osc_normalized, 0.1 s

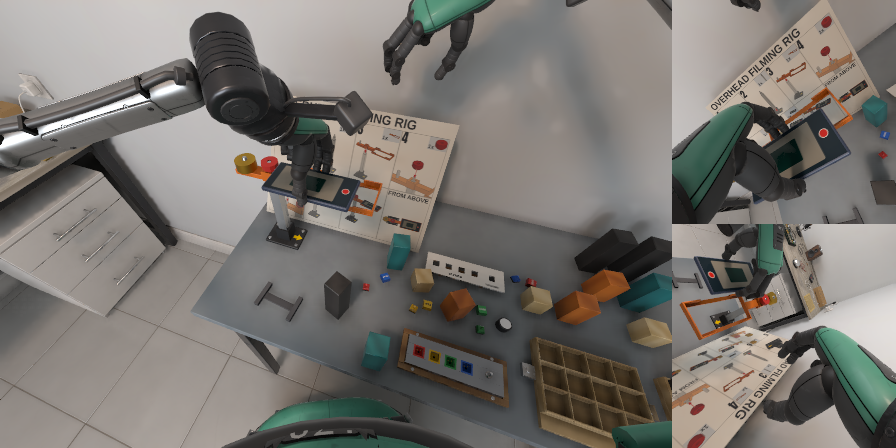R 566 -182 383, 34 2 -94, 0 100 2, 59, tips 15 10 124, 24 84 126, 6 84 126, -10 40 66, -22 39 60. L 441 0 275, -2 0 -100, -91 42 2, 64, tips 15 -6 125, 23 -85 125, 6 -86 125, -10 -42 56, -22 -42 51. Base. Head -5 46. Camera 115 -7 565, 63 -6 -78, -9 -100 1

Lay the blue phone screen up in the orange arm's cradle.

[0.000, 0.000, 0.000, 0.000, 0.000, 0.000, -0.23, 0.000, 0.000, 0.000, 0.000, 0.000, 0.000, 0.000, 0.000, 0.000, 0.000, 0.000, 0.000, 0.000, 0.000, 0.000, 0.069, -0.075, -0.024, -0.013, 0.006, 0.018, -0.03, 0.000, 0.000, 0.000, 0.000, 0.000, 0.000, 0.000, 0.000, 0.000, 0.000, 0.000, 0.000, 0.000, 0.000, 0.000, 0.000, 0.000, 0.000, 0.000, 0.000]
